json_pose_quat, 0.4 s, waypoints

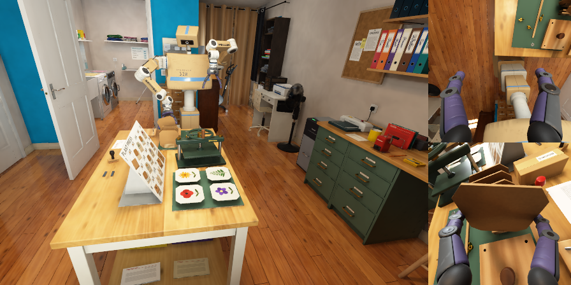R 526 -243 927, 83 -7 -56, -29 -90 -32, 126, tips 0 -71 147, 0 71 147. L 389 128 1183, 0 0 -100, 0 -100 0, 126, tips 0 75 146, 0 -74 147. Base. Camera 2026 -308 1464, -87 25 -41, 26 97 5
{"right": {"position": [0.526, -0.243, 0.927], "rotation": [0.071, -0.857, 0.209, -0.465], "gripper": 0.126, "thumb": [0.000, -0.071, 0.147], "index": [0.000, 0.071, 0.147]}, "left": {"position": [0.389, 0.128, 1.183], "rotation": [0.000, -1.000, 0.000, 0.001], "gripper": 0.126, "thumb": [0.000, 0.075, 0.146], "index": [0.000, -0.074, 0.147]}, "base": [0.000, 0.000, 0.000]}

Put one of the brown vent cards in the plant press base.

{"right": {"position": [0.504, -0.269, 0.939], "rotation": [0.188, -0.780, 0.474, -0.363], "gripper": 0.111, "thumb": [0.000, -0.060, 0.150], "index": [0.000, 0.053, 0.151]}, "left": {"position": [0.389, 0.127, 1.183], "rotation": [0.001, -1.000, 0.000, 0.001]}}
